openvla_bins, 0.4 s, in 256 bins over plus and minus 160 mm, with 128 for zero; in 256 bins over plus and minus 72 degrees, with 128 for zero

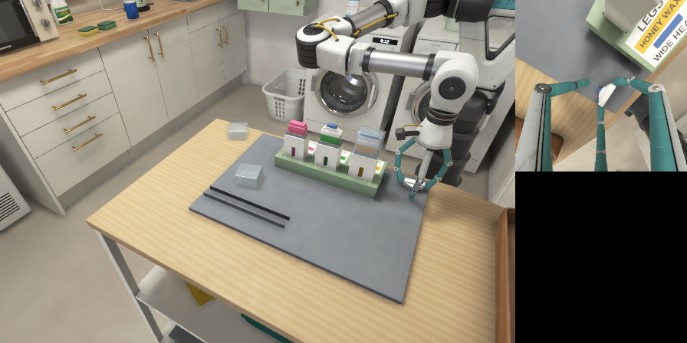R 410 40 831, 2 77 64, 44 -58 69, 55, tips 0 -33 200, 30 17 200, -30 17 200. Base. Camera 601, -3 -77 -64

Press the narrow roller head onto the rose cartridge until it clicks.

128 128 128 128 128 127 58 128 128 128 126 128 128 129 128 128 128 128 128
